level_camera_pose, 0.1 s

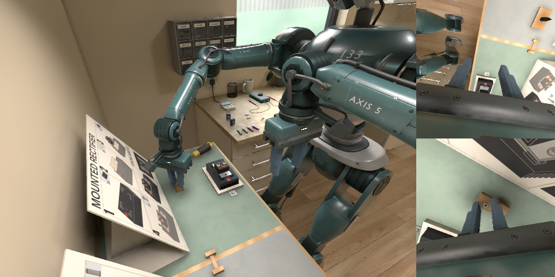R -129 495 509, 1 100 0, -92 1 38, 20. L 160 305 354, 0 100 -1, -92 -1 -40, 51. Base. Camera 528, -3 54 84, 100 5 0
R468624377501600500408501538020 L540576339500600499408499460051 B500500500

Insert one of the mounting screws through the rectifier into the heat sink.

R468625377501600500407501538020 L540576338
